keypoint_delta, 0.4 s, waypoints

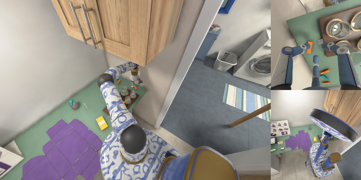R -7 733 674, 0 100 -2, -99 -1 -17, 39, tips 0 -27 146, 24 14 146, -24 14 146. Base. Head -54 50. Camera 1592, 0 77 64, 100 0 0

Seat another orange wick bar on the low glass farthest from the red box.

R504515524498500524502501484t500500500i500500500m500500500
